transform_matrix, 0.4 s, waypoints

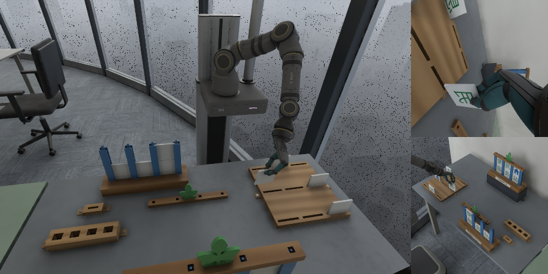R 555 39 116, 1 -54 -84, 100 2 0, 2, tips 13 30 104, 19 43 106, 4 45 105. Base. Camera 1049 -266 625, -81 14 -57, 16 99 2
matrix: -0.017 1.000 0.011 0.555 0.844 0.020 -0.536 0.039 -0.536 0.000 -0.844 0.116; gripper: 0.002; thumb: 0.013 0.030 0.104; index: 0.019 0.043 0.106; middle: 0.004 0.045 0.105
base: 0.000 0.000 0.000

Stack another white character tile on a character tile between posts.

matrix: -0.071 0.994 -0.086 0.525 0.847 0.014 -0.532 -0.111 -0.528 -0.111 -0.842 0.181; gripper: 0.000; thumb: 0.014 0.040 0.101; index: 0.017 0.035 0.102; middle: 0.004 0.042 0.104
